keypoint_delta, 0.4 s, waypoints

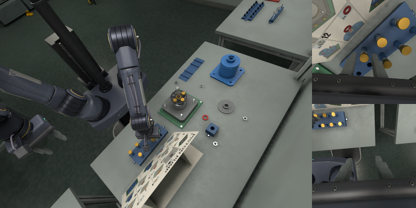R -441 446 151, 0 100 0, -66 0 -75, 50. L -169 763 254, 0 100 0, -100 0 2, 33. Base. Camera 1649, -17 84 51, 98 19 0

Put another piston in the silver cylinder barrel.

R500500500501500500501500500 L501500501523500499475500499 B500500500
